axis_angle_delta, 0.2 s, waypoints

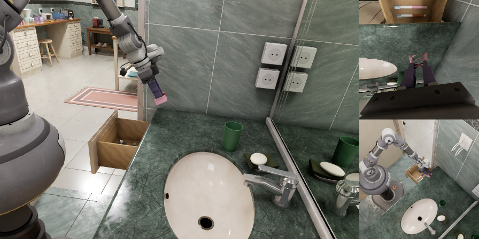R 557 58 332, 44 -21 -87, 55 83 7, 22. Camera 44 -680 677, 59 67 -45, 78 -62 9

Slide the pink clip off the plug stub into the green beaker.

position: 5.1 -11.0 1.7; rotation: -0.50 -0.81 0.30 17.8; gripper: 1.9
